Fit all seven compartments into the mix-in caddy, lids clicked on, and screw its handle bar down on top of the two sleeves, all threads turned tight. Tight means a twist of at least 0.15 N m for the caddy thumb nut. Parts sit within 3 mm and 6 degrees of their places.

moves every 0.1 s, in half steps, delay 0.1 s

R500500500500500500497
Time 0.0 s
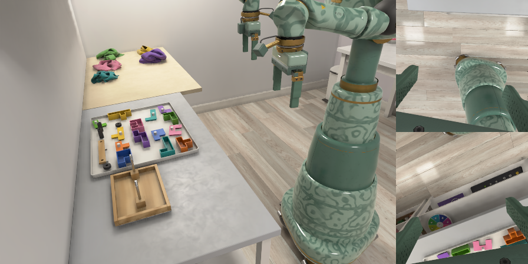C530 R546579530500600501512501401110e566490591 L553581429500600500488500599110e623536446

R502498504500506500500
R506494509500518500487
R510490521500538500500
R516488534500560500488
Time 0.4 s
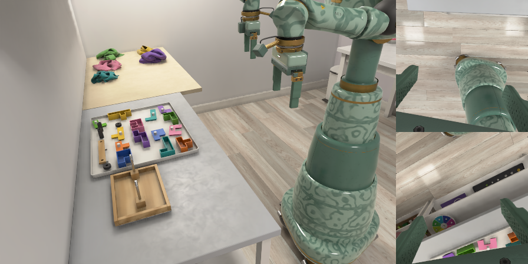C530 R547578531500600501502501400097e566490592 L553581429500600500488500599110e623536446

R522486543500578500500 L502498501
R523484549500588500488
R525484550498592499500
R525484550498594499489
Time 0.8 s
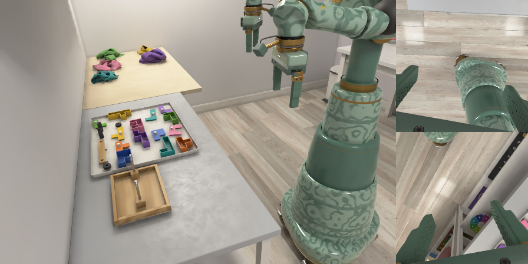C530 R551575541500600500447501415073e571491601 L553581429500600500488500599110e623536446

R526484551501596498500
R526482551501594498488
R526482551500594500500
R526482551500594500488
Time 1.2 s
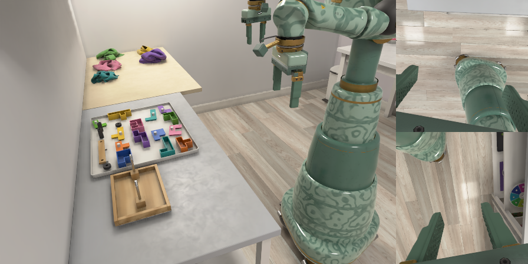C530 R556571551501600500405501469050e580491613 L553581429500600500488500599110e623536446

R526482551498594499500
R526482548498594499491
R526482548500594500500
R527482549501594498500
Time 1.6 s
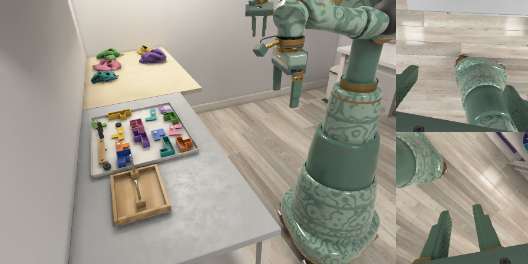C530 R562567562500600499407501538029e591490623 L553581429500600500488500599110e623536446

R529482550499594497500
R529482550498594499500
R527482549500594500500
R529482548501594498500
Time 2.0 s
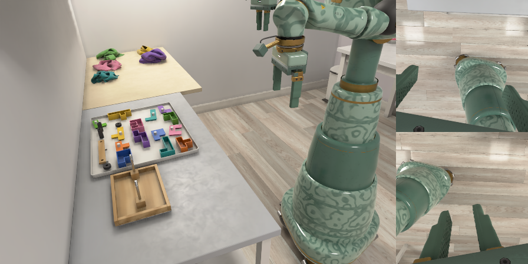C530 R568563573500600499453501588029e602485631 L553581429500600500488500599110e623536446

R529482548499594497500
R529482548498596499500
R527482549500596500500
R530482549501594498500
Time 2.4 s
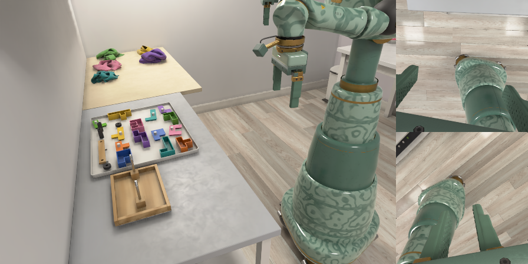C530 R573560583499600499522502598029e611476636 L553581429500600500488500599110e623536446

R530480549499594497500
R531480547498592499500
R530482546500592500500
R531482547501594498500
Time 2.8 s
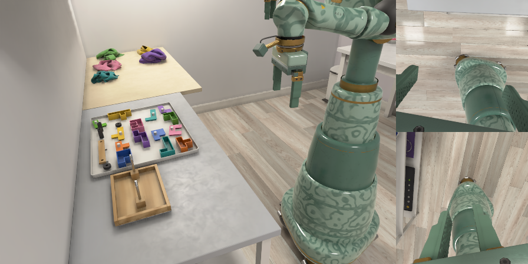C530 R580556593499600499579501562029e619463640 L553581429500600500488500599110e623536446

R530482549498596499500
R530482549498594499500e542450499
R531482547498594499500e545458496
R531482547499594497500
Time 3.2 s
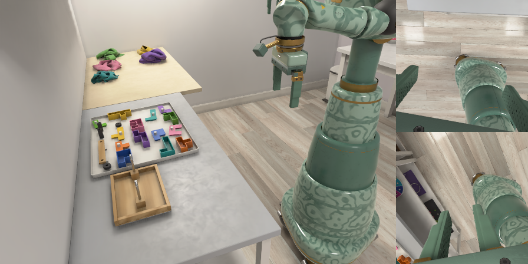C530 R586552604499600500600501496029e627451640 L553581429500600500488500599110e623536446

R532482545499594497500
R531482547500594500500
R531484544500590500500
R529486540499582497500
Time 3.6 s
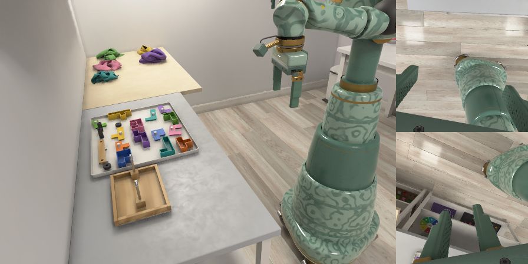C530 R593548613499600500574501433029e637443638 L553581429500600500488500599110e623536446

R522488531499564497500
R515490522500544500500
R508494513500524500500
hold
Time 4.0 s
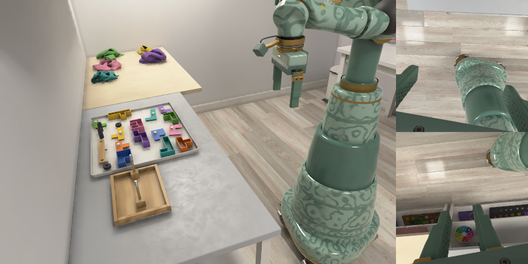C530 R597546619500600500540500408029e644439637 L553581429500600500488500599110e623536446

hold
hold
R501502498 L500502500
R501506498e500508500 L501506498e500508500
R500514500e500514500 L501514498e500516500
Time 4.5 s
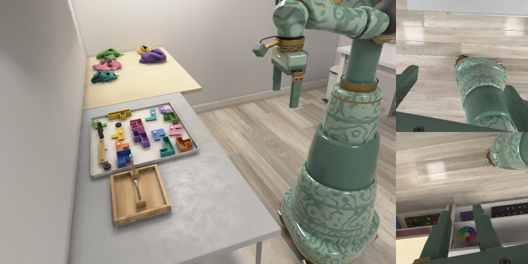C530 R597546620500600500538500408029e644439637 L553581429500600500488500599110e623536446

R500522500e498522499 L500522500e499524502
R500528500e498526499 L500528500e499530502
R500534500e498534499 L500536500e499538502
R500542500e496540499 L500542500e500542500
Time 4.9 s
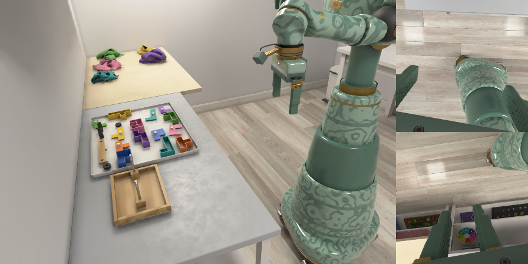C530 R597551620500600500538500408029e644443636 L553586429500600500488500599110e623541446

R501548498e493544500 L502548501e502544497
R501552498e492546502 L500552500e503544495
R500548500e493544500 L500550500e502544497
R500544500e496542499 L500546500e501544498
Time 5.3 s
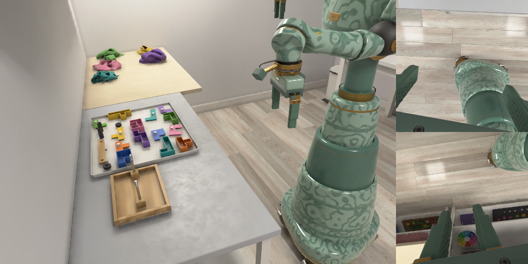C530 R597562620500600500539500408029e643452637 L553597429500600500488500599110e623550446

R500542500e498540499 L500542500e500544500
R500542500e498540499 L501540498e499544502
R502542501e497540498 L500542500e499544502
R500538500e498538499 L500540500e499542502
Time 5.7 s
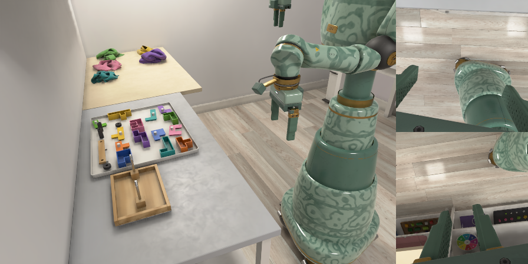C530 R597571620500600500539500408029e642461636 L553606429500600500488500599110e623559445

R501540498e497540498 L500542500e500542500
R501540498e497538498 L500540500e499542502
R500540500e497538498 L502540501e499542502
R500538500e497536498 L500538500e499542502
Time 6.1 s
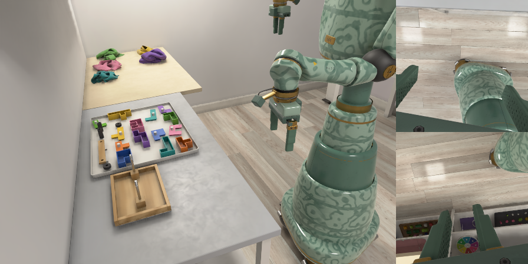C530 R597580620500600500538500408029e641470636 L553615429500600500488500599110e623568446

R500538500e497536498 L500538500e499542502
R501542498e494540498 L501542498e499542502
R501544498e494540498 L501544498e500544500
R500540500e497538498 L500542500e499544502
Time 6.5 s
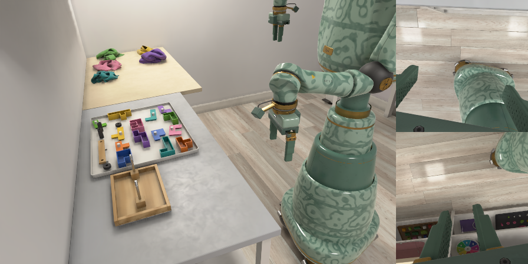C530 R597589620500600500538500408029e641478636 L553624429500600500488500599110e623577446

R500538500e498538496 L500540500e498544503
R500542500e495540497 L502542501e499544502
R502542501e494538498 L500542500e499544502
R500540500e495536497 L501540498e497544501
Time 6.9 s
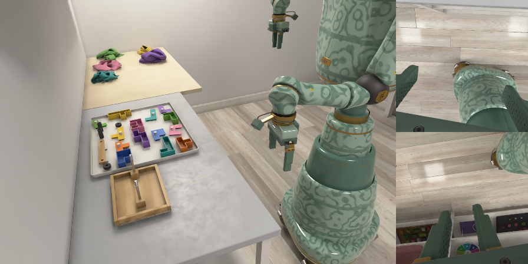C530 R597598620500600500539500408029e640486635 L553633429500600500488500599110e623587446

R500540500e495538497 L500540500e497544501
R500542500501500498500e494540498 L501544498e499544502
R500540500e495538497 L500542500e498544503
R501540498e496536495 L502540501e498544503
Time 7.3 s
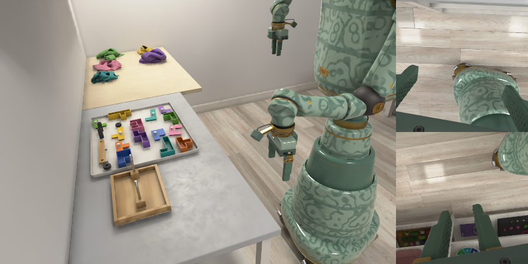C530 R597607620501600500539500408029e639494635 L553642429500600500488500599110e623596447

R503544499e495538497 L502542501e497546501
R502544501e496538495 L501542498e497546501
R500542500e496538495 L501544498e498546499
R500540500e496536495 L500542500e498544496
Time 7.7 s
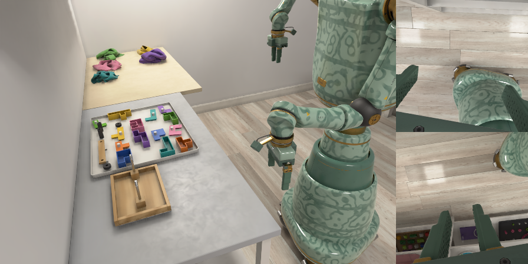C530 R597616620501600500538500408029e637502634 L553651429500600500488500599110e622606447

R500542500e493536496 L500542500e499544490
R500542500e493536496 L500540500e500546488
R500542500e494538494 L500542500e500546488
R500540500e497536493 L500540500e499546494
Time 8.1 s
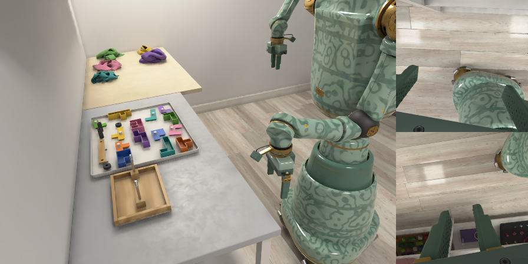C530 R597625620501600500538500408029e636510633 L553660429500600500488500599110e623616446

R500534500e499532490 L500536500e495544504
R501528498e500526488 L500528500e493542510
R501520498499500502500e501520491 L500520500e496530507
R500512500e503512495 L500512500e498516503
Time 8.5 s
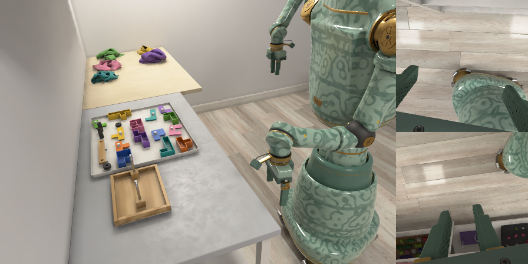C530 R597632620501600500539500408029e636517631 L553667429500600500488500599110e622625446

R502506501e503508499
hold
hold
hold
L500500500
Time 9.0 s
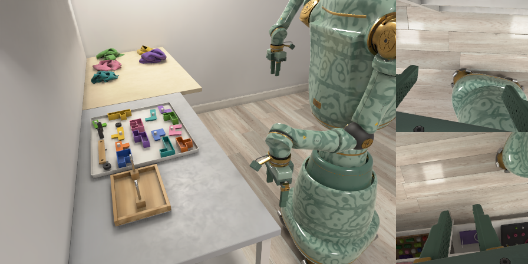C530 R597633620500600500538500408029e637519630 L553668429500600500488500599110e622627447

Le505502482
hold
hold
hold
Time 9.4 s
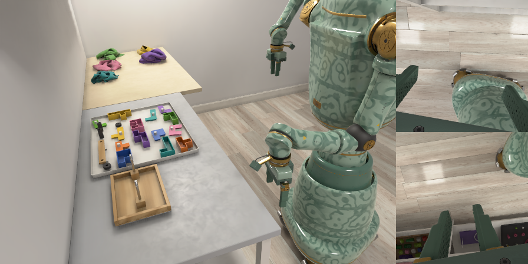C530 R597633620500600500538500408029e637519630 L553668429500600500488500599110e622628444

hold
B501498504
B504493513
B507487523
B510482532
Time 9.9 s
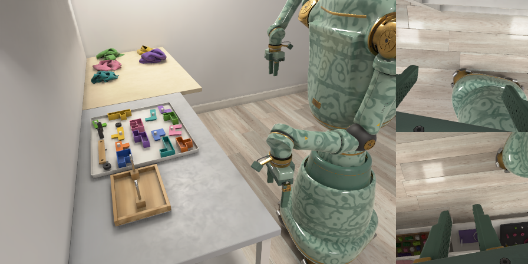C530 R593633620500600500541500409029e634519631 L554668428499600501485499599110e622628445

B514477542
B517473551
B519469558
B522465565
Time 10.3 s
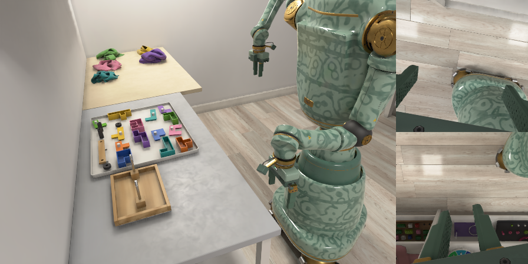C530 R570633622500600500552500415029e612519637 L557668426499600500472499596110e623628451

B524462571
B526459576
B527457580
B528457582
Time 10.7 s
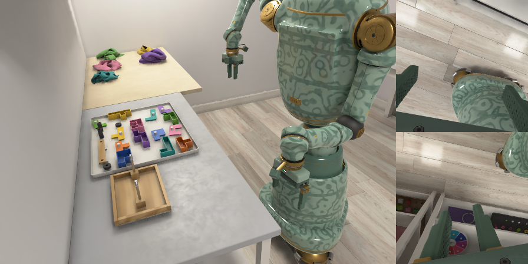C530 R534633618500600500569500428029e573519642 L562668424499600500453499588110e621628462

B529456583
B528456582
B527457580
B527459578
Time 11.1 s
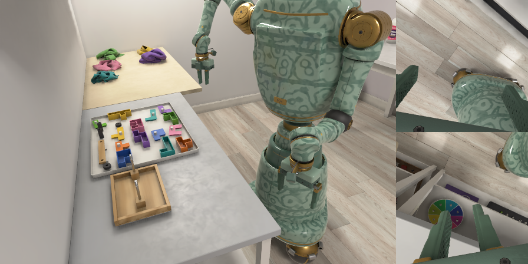C530 R495633604500600500585500447029e527519636 L569668422499600500433500574110e617628473

B525461574
B523463568
B521466562
B518470555
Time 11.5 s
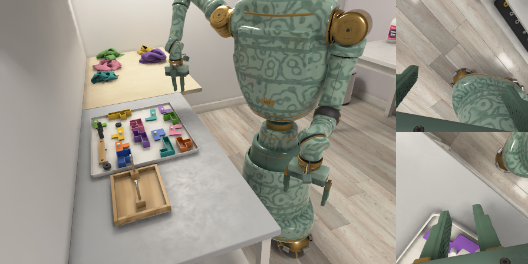C530 R464633584500600500594500466029e487519622 L575668422499600500419499558110e611628483

B515475547
B512480537
B509485527
B506490518
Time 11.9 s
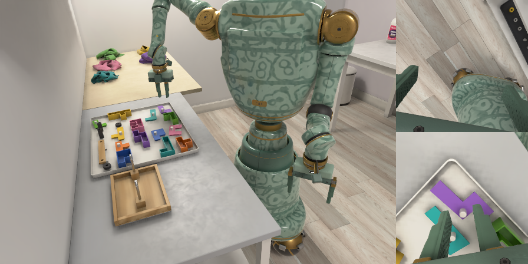C530 R448633569500600500598500478029e464519609 L578668423499600500412499547110e606628488

B503495508
hold
hold
hold
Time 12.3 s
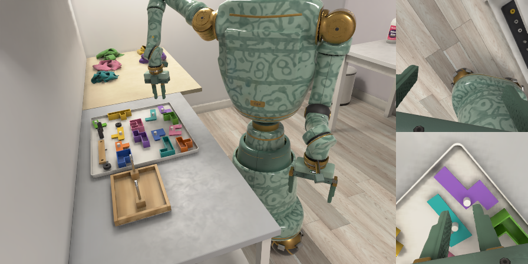C530 R445633566500600500598500480029e458519605 L579668423499600500411500545110e605628489

hold
R503504495
R505510492e496522509
R505520489500502500500e498544521
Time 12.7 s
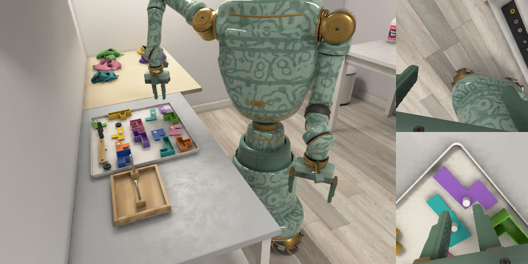C530 R445634566500600500598500480029e458519605 L579668423499600500411500545110e605628489

R504530491502502501500e500560526
R503540492e496566521
R502544494e495566516
R501540498e497554512
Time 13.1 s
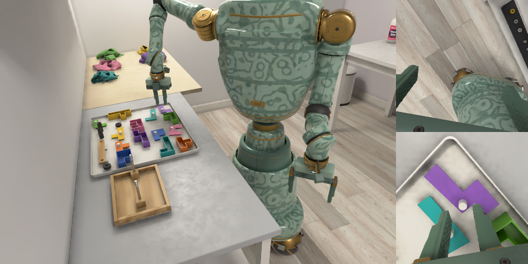C530 R446641564500600501598500480029e457530609 L579668423499600500411499545110e605628489

R500534500e497542508
R500524500e498530503
R500514500e501520503
Re500508500
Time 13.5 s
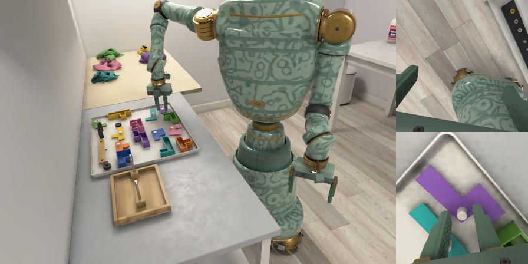C530 R446648563500600501598500480029e457540611 L579668423499600500411500545110e605627489

R502502501
R502500501
R500500500500500500471
R500498500
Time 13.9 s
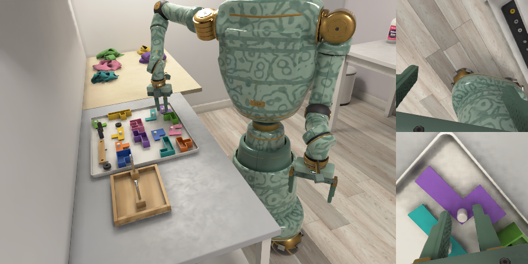C530 R446648563500600501598500480029e457541611 L579668423499600500411500545110e605627489

hold
hold
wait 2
R502470501
R502438501
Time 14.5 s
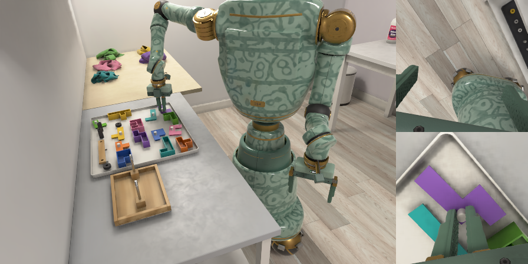C530 R446648563500600501598500480011e457541611 L579668423499600500411500545110e605627489

R500418500500498500500
R501416496500492500500
R498430484500476500500
R496450473500458500500
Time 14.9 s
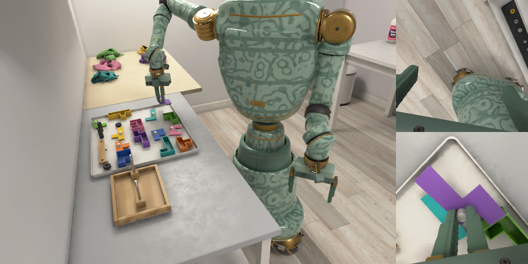C530 R446633563500600500598500482011e464532615 L579668423499600500411500545110e605627489

R493470460501438498500
R494482448501422498500
R494492443500414500500
R494498443500414500500e453516466
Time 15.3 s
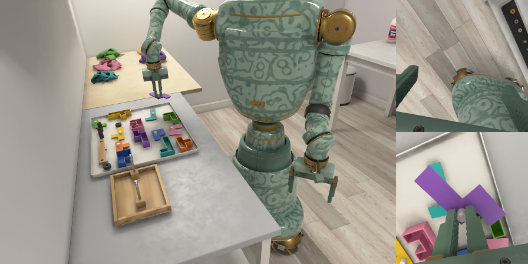C530 R445625555500600501597500524011e460528611 L579668423499600500411500545110e605627489

R492502442500414500500
R492506442498414499500
R492508442498414499500
R494508443499414502500
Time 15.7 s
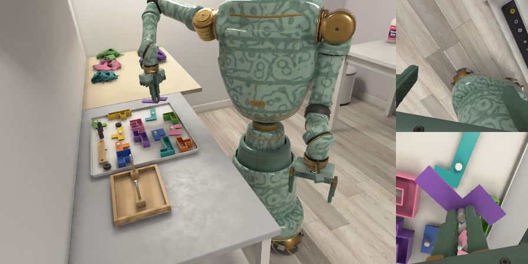C530 R443626543501600501563499578011e450532603 L579668423499600500411500545110e605628489

R492508442499412502500
R491508444500412500500
R491508444500412500500
R494510443499414502500
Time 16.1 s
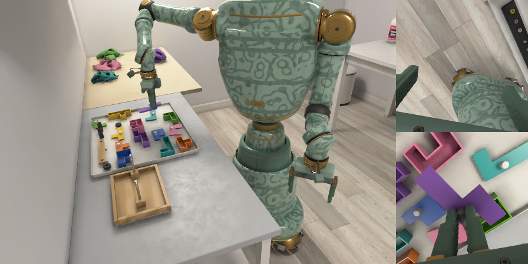C530 R442628531500600501503499600011e441539594 L579668423499600500411500545110e605628489

R494510443499414502500
R492510442500412500500
R491508444500414500500
R493508445498414499500
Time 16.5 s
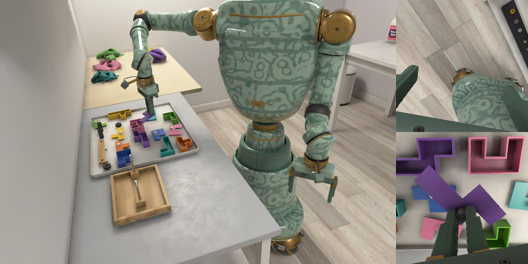C530 R440630518500600501443499582011e435548585 L579668423499600500411500545110e605628489

R494508448497418501500
R495506453499428502500
R496504466499448502500
R497504479500468500500
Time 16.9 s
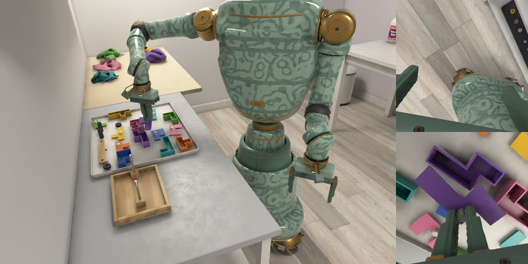C530 R439632507500600501407500536011e432558576 L579668423499600500411500545110e605628489

R499502490500484500500
hold
hold
hold
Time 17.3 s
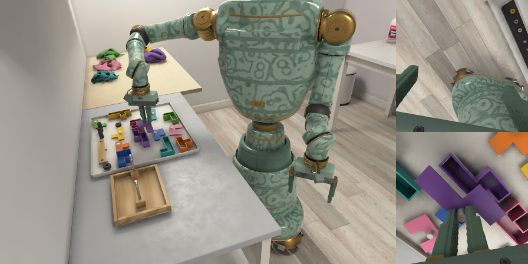C530 R438633504500600501402500521011e432560574 L579668423499600500411500545110e605628489

R494508501500500500500
R488516500
R478524497500498500500
R472528499
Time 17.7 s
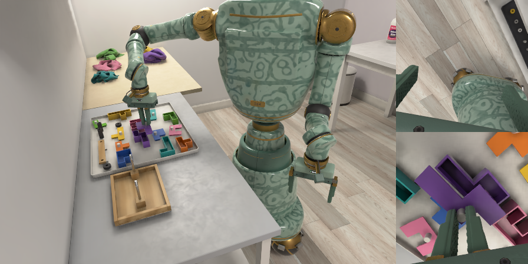C530 R437635504500600501402500521011e432561573 L579668423499600500411500545110e605628489

R477528499500498500500e498504492
R484524499
R492514497
R498508499
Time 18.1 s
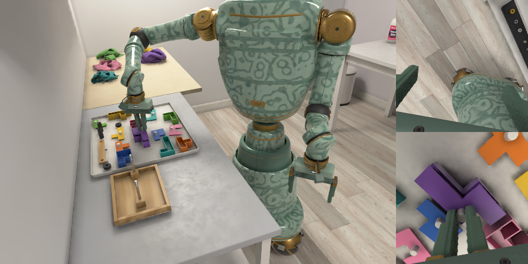C530 R432641504500600501402500520011e431562572 L579668423499600500411500545110e605627489

R500506500
R502506501
hold
hold
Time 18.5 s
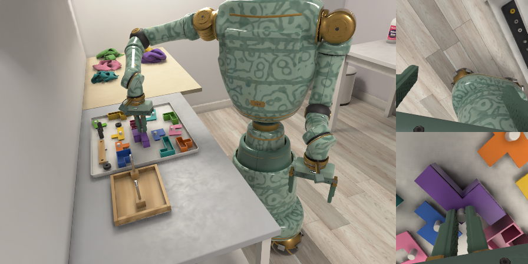C530 R432642504500600501402500520011e432563571 L579668423499600500411500545110e605627489

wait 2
R500504500
R500508500
R500508500
R500510500
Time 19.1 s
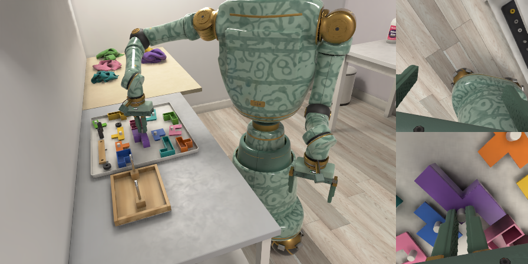C530 R432643504500600501402500520011e432564571 L579668423499600500411499545110e605627489

R500514500
R500516500
hold
hold
R500490500
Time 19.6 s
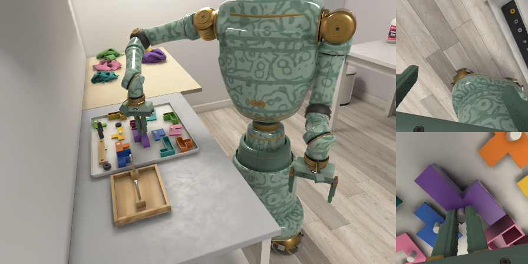C530 R432643504500600501402500520011e432564571 L579668423499600500411499545110e605627489

R500464500
R500432500
R502414501
R502416489500508500500
